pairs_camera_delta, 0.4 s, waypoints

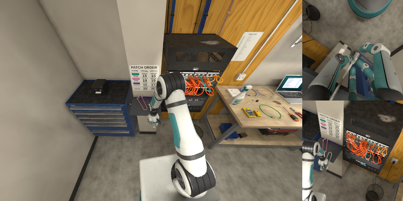R 21 219 985, 0 69 73, -97 -16 16, 23, tips 0 -10 147, 39 -12 147, 9 14 147, -19 26 147, -23 -8 146. Base. Camera 1813, 0 -69 -73

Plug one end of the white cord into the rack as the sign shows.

position x=+0 y=+12 z=+12 rotation rx=-0.1 ry=-0.3 rz=+0.3 grip=-14 thumb thumb_x=+0 thumb_y=+2 thumb_z=-2 index index_x=+0 index_y=+0 index_z=+0 middle middle_x=-2 middle_y=-4 middle_z=-3 ring ring_x=+0 ring_y=+0 ring_z=+0 little little_x=+0 little_y=+0 little_z=+0 | base forward=+0 left=+0 turn_left=+0.0
